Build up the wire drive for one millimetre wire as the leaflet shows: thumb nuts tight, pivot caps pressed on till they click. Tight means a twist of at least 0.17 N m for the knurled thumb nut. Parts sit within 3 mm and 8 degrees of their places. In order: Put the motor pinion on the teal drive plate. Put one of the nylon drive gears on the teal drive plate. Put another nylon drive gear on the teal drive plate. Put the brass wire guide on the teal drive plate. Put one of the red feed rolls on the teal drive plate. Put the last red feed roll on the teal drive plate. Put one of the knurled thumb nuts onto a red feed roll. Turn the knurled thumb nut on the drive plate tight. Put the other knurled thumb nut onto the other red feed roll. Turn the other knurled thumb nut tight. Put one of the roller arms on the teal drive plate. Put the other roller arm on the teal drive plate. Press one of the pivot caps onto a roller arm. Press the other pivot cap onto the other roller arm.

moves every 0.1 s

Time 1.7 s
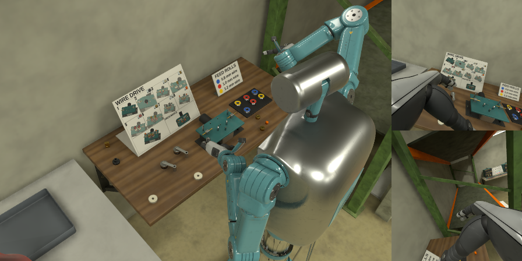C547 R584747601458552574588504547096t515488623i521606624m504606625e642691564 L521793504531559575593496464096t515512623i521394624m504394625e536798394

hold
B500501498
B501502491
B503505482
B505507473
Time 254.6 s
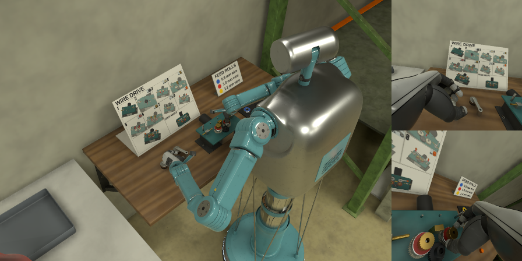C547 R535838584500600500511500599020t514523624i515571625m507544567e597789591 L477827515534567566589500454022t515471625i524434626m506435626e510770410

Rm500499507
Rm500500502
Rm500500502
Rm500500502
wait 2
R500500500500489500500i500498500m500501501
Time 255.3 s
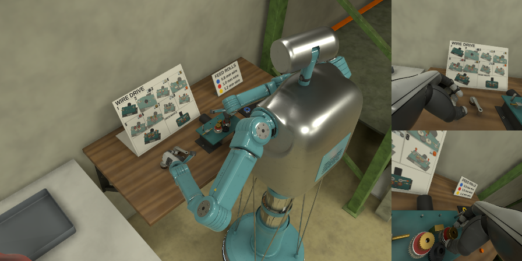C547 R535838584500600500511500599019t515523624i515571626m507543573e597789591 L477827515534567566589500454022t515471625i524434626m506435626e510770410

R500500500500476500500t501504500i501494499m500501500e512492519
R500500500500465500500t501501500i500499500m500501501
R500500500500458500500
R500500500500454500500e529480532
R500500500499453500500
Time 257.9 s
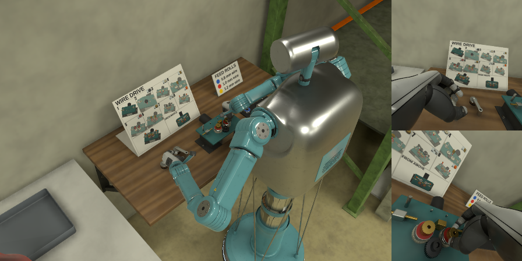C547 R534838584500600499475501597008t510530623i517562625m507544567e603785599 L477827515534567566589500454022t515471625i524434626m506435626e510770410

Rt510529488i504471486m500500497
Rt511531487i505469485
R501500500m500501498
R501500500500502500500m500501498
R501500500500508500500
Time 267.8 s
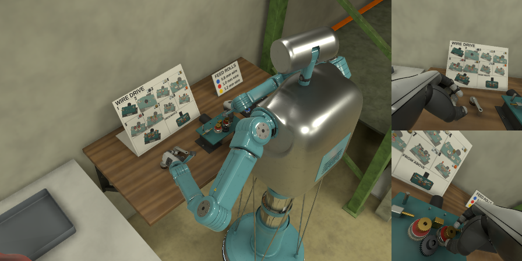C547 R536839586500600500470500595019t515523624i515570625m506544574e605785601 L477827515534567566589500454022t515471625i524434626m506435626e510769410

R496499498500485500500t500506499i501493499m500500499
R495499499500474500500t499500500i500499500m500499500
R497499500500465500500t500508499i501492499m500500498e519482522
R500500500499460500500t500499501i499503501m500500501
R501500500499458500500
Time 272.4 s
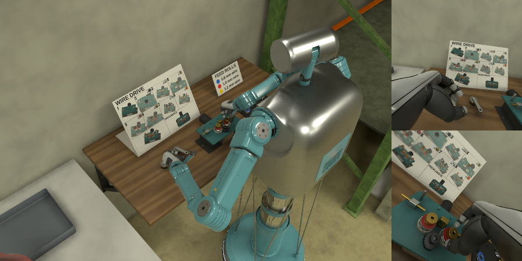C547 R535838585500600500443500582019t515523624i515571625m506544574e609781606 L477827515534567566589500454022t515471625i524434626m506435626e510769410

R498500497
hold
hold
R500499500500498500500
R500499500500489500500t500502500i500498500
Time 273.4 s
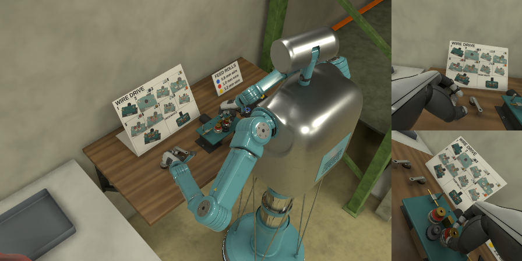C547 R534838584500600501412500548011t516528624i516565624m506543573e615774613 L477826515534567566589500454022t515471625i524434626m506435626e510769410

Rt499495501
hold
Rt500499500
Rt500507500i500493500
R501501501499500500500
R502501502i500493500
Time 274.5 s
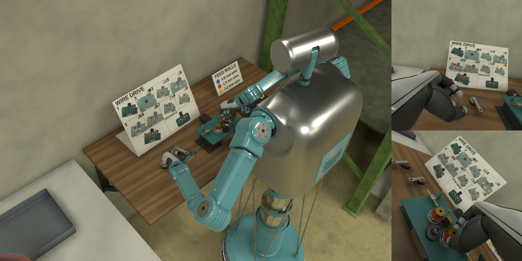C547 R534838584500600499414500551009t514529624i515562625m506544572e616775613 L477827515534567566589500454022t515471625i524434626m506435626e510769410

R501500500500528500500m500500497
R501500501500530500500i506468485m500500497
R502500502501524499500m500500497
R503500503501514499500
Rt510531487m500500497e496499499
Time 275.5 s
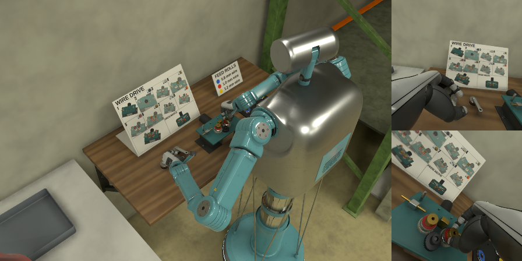C547 R534838584500600499447501585008t512531624i517562626m506544564e608782605 L477827515534567566589500454022t515471625i524434626m506435626e510769410

R501500501500511500500t510532486m500501499
R502500501
Rt513532486
hold
hold
R501500500500506500500
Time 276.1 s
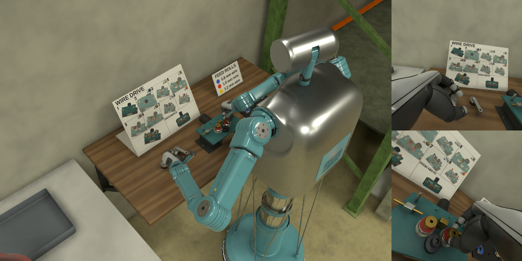C547 R534838584499600499455501589008t511531624i517562626m506545563e607783603 L477827515534567566589500454022t515471625i524434626m506435626e510769410

R501500500500511500500
R501500500500513499500t514532486
R501500501500511499500
R502500500500507500500
Rt517533486i504469485
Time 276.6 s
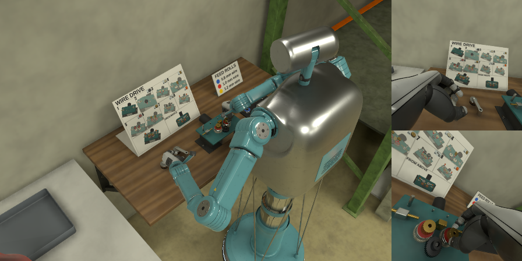C547 R534838584499600499469501595008t510531624i518562626m506545563e604785600 L477827515534567566589500454022t515471625i524434626m506435626e510769410

hold
R501500500
Rt518533485
R500500500500500500500
hold
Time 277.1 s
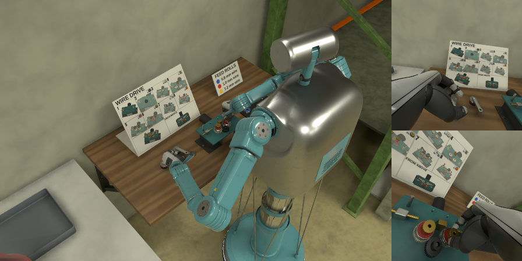C547 R534838584499600499470500595009t511530624i517562625m506545563e604785600 L477827515534567566589500454022t515471625i524434626m506435626e510769410

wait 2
Rt512521493i502481493
Rt502504499i500497499
Rt500499500i500501500
Rt500499500i500501500
Rt501498500i500502500
Rt501498500i500502500
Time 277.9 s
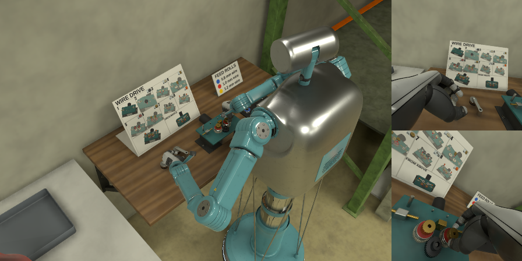C547 R534838584499600499469500595013t510527624i516565626m506545563e604785600 L477827515534567566589500454022t515471625i524434626m506435626e510769410

Rt503493500i500507500m500499503
Rt503495500m500499506
Rt503497500i499504499
Rt503500500m500500506
Ri499499500m500500506
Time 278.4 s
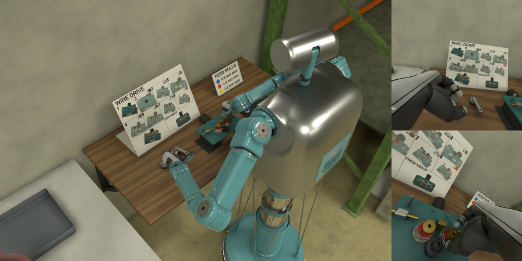C547 R534838584499600499470500595020t514522624i516571625m506544569e604785600 L477827515534567566589500454022t515471625i524434626m506435626e510769410

hold
Rm500500502
Rm500500502
hold
Lt500501500m500499500
R501498500 L500500501500502500500t500507500i500494500m500493500
R501497500 L499501502499505501500t500512500i500488500m500488500
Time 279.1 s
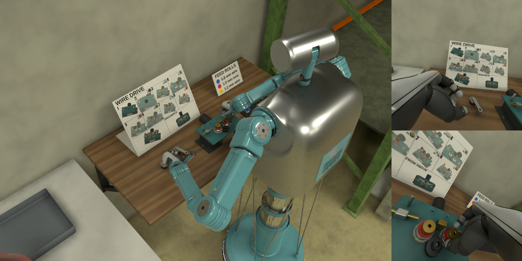C547 R534838584499600499470500595019t515523624i515570626m507543574e604785600 L478827515535567566588500453024t515473625i524433626m506433626e509768411

R501496501500501500500 L498501502499506501500t500517500i500484500m500484500
R501496501 L499501503499506501500t500518500i500482500m500482500
R501495501 L499501503499506501500t500519500i500482500m500482500
R501495500 L498502503498506501500t500517500i500483500m500483500
R501496501 L499502505499506501500
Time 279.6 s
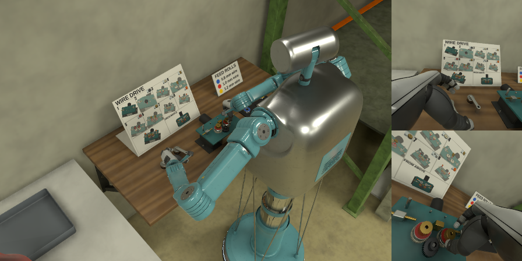C547 R535836584499600499470500596019t515523624i515570626m507543574e604785601 L477827516541569560583500444077t515499625i524407626m506407626e496757415

R501496501 L498502503499506501500
R501495501 L497500499498506501500
R501495501 L496500499498506501500
R501496500 L499501500499506501500
R503496501500500501500 L498501501499507501500
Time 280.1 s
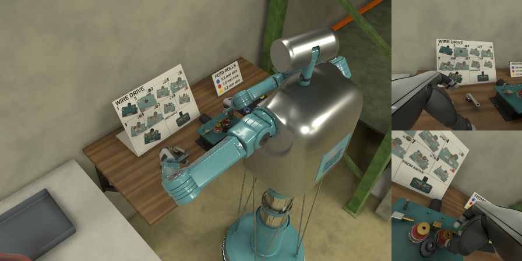C547 R535833585499600499470500596019t515523624i515570626m507543574e605784601 L476828517545571554576501435088t515505625i524401626m506402626e486749422

R508497504499500503500 L498502501498508501500
R512498507499500504500 L498502503498509502500
R513498508499500504500 L499503503498510502500
R513498508498500504500 L499502503498511502500
R513498508498499504500 L498502502497511502500
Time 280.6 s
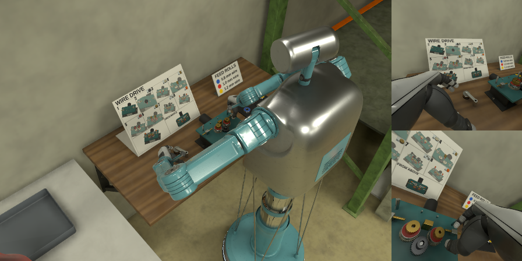C547 R541832588493600497470501596019t515523624i515570626m507543574e613784605 L475829518551574544564501423088t515505625i524401626m506402626e483748427

R513498508499499505500e521495510 L498502503497510502500
R523499514498499509500e539493514 L497503505498517504500
R536500522496499514500e565488516 L496504507497527506500
R545501527494498518500e584480513 L495505509496532508500
R547500528493497520500 L496505509497534510500
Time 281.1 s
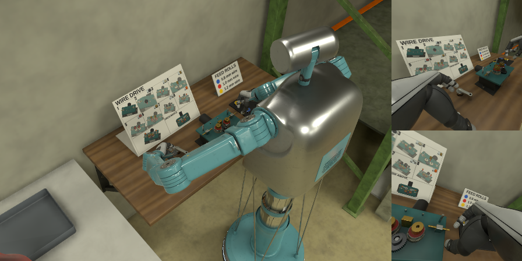C547 R554831597473596491468500595019t515523624i515570626m507543574e639779613 L473831520556581519531500405088t515505625i524401626m506402626e478752436

R547498527493497521500 L496505508498534510500
R547497527493498521500 L496504507499534509500
R546497527493498521500 L497505507501534509500
R546496527493498520500 L498505507502534509500
R536496520494497514500 L499504506502527507500
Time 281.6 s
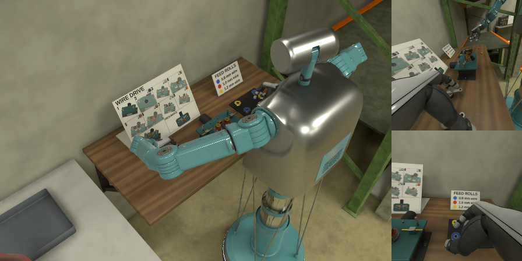C547 R575829610444580479465500594019t515523624i515570626m507543574e677758608 L471834522545589489476500403088t515505625i524401626m506402626e473757454

R522498511496498508500 L499502504501517505500
R511499507498499505500 L499502501501511503500
R509499506499500503500 L499501501501509502500
R510499506499500503500 L499501502501509502500
R509499506499500504500 L500501502501509502500
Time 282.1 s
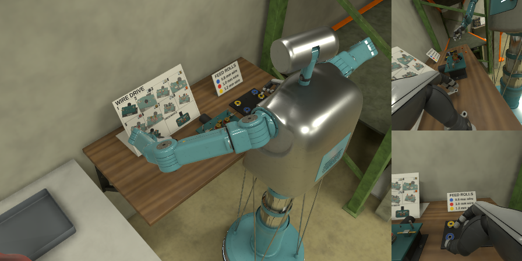C547 R585828616435571473462500593019t515523624i515570626m507543574e683751606 L470835523533592480448500414088t515505625i524401626m506402626e473758461

R509499505498499504500e507498494 L500502502501509502500
R509499505e509501491 L500502501502509502500e499498509
R509500504499500501500e510503489 L500502502502511502500
R508499505e511505487 L499501502503513503500
R508499506500500502500e511507486 L499502502503514503500
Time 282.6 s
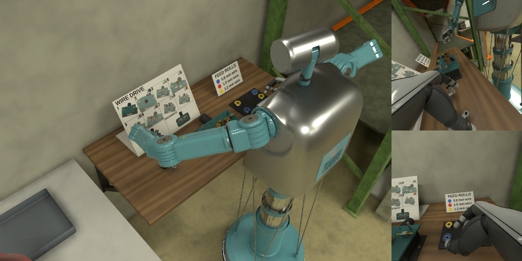C547 R589827618432568471461501592019t515523624i515570626m507543574e687752601 L470836524526594478435500424088t515505625i524401626m506402626e472758467

R509499506e511505486 L499502502503514503500
R508499505e508504489 L499503502503518503500
Re504502494 L498504503505526504500
L498506504507532504500
L497506505508534504500
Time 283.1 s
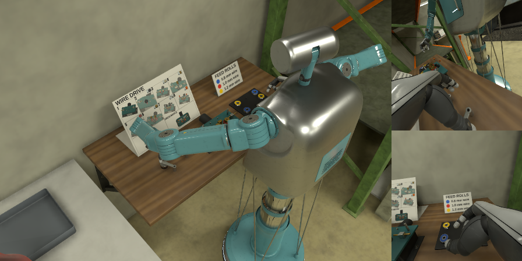C547 R592827620431567471461500592019t515523624i515570626m507543574e690753597 L468838525510597479409500458088t515505625i524401626m506402626e473760476

L497507504509534503500
L497507503509534501500
L497508503509534500500
L496509504509534499500
L495511504508531499500
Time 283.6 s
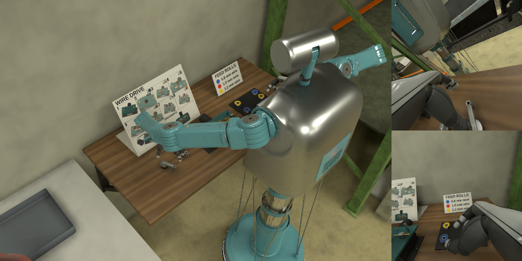C547 R592827621431567471461500592019t515523624i515570626m507543574e690753597 L466842527499600494402500519088t515505625i524401626m506402626e476762487

L496514504506524499500
L497513503504515499500
hold
hold
L500500500500500500500
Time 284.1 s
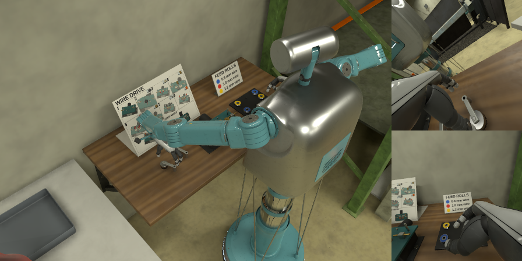C547 R592827621431567471461500592019t515523624i515570626m507543574e690753597 L465847529500600500409500542088t515505625i524401626m506402626e479765494

hold
hold
L500512500
L500522501
L501525501
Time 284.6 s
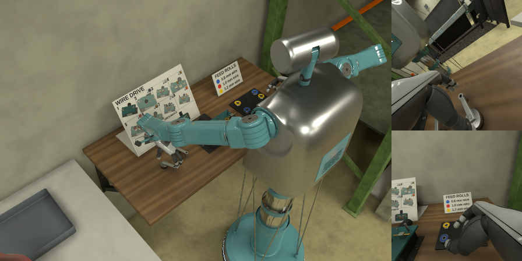C547 R592827620431567471461500592019t515523624i515570626m507543574e690753597 L465853529501600500409500542088t515505625i524401626m506402626e482768497

L501520501500500501500
L500512500
hold
L500501500
hold
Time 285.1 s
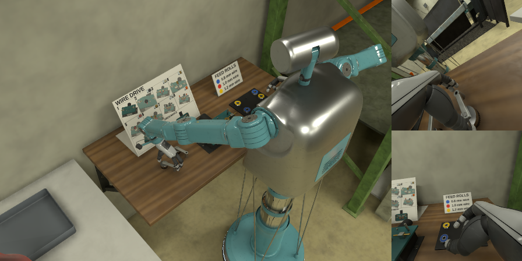C547 R592827620431567471461500592019t515523624i515570626m507543574e690753597 L465857529500600500409500542088t515505625i524401626m506402626e488772503

hold
Lt500496500i500503500m500504500
hold
Lm500504500
Lt500497499i500502499m500504499
Lt500497500i500502500m500504500
Lt500496500i500503500m500505500
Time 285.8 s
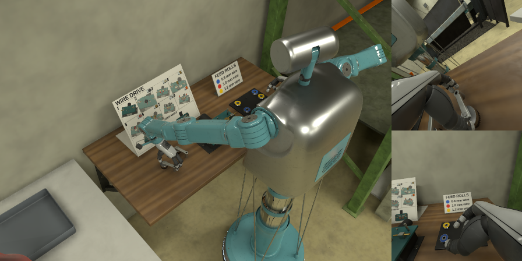C547 R592827621431567471461500592019t515523624i515570626m507543574e690753597 L465857529500600500409500542077t515499624i524406626m506408625e488772503

Lt500495500i500504500m500505500
Lm500505500
Lt500496500i500503500m500505500
Lt500501500i500504500m500501500
Lm500499500
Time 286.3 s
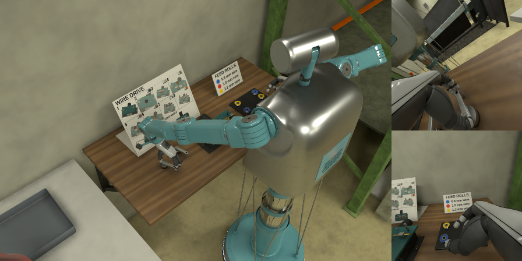C547 R592827621431567471461500592019t515523624i515570626m507543574e690753597 L465857529500600500409500542068t515495624i524411626m506413625e488772503

Li500499500
Lt500495500i499500500m500502500
Lt501491500i499502500m500505499
Lt501488500i499504500m500507499
Li500504500
Lt500489500i500506500m500506500
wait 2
L499489500i499505500
L500477500
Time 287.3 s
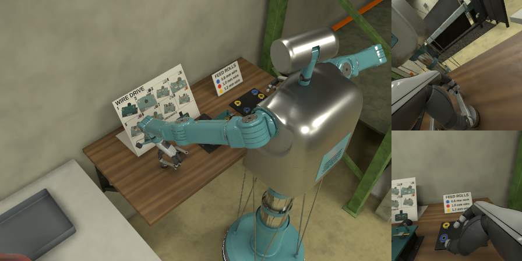C547 R592827621431567471461500592019t515523624i515570626m507543574e690753597 L465856529500600500409500542065t515493625i524412625m506415625e486771501

L507467507500495500500
L518462517500489500500
L527464526500485500500
R501500501 L532469530500483499500
L533474531500481499500
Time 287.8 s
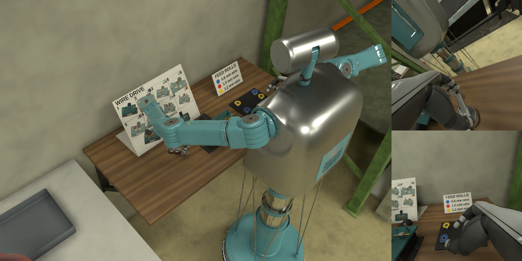C547 R592827621431567471461500592019t515523624i515570626m507543574e690753597 L476837540499600500402499521065t515493625i524412625m506415625e476761490

L531477530500481499500
L530480530500481499500
L530483529500481499500
L530486529501481500500
L529488528501481500500e499494504
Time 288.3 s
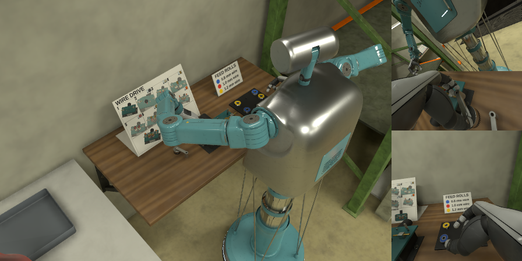C547 R592827621431567471461500592019t515523624i515570626m507543574e690753597 L491828556499600500401499486065t515493625i524412625m506415625e475758490

L529491528500481500500
L530493529500481499500
L531496529501481499500
L531498530501481500500
L531499531500481500500
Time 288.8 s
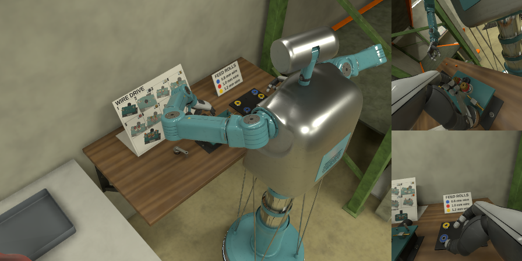C547 R592827621431567471461500592019t515523624i515570626m507543574e690753597 L507826572500600499412499453065t515493625i524412625m506415625e477757496

L532499532500481500500
L534500533501481500500
L537499535501481500500
L537498535501482500500
L535497534500484500500
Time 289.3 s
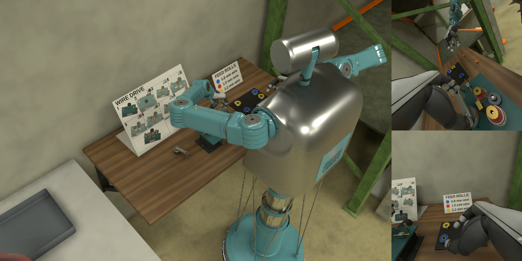C547 R592827621431567471461500592019t515523624i515570626m507543574e690753597 L525826590500600499432500427065t515493625i524412625m506415625e483754509

L527501527500489500500
L519506518501494501500
L509507509501497501500
L503503503
hold
